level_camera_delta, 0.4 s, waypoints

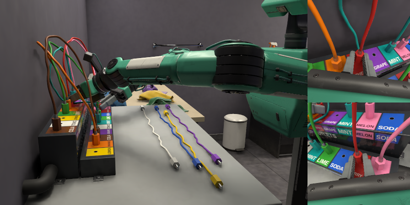R -210 263 1035, -69 48 -54, -62 0 79, 19. L -275 199 863, -84 47 27, 31 0 95, 19. Base. Camera 335, 0 23 97, 100 0 0

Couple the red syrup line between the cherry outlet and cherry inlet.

R500497501500500500510 L500498500500500500510 B500500500
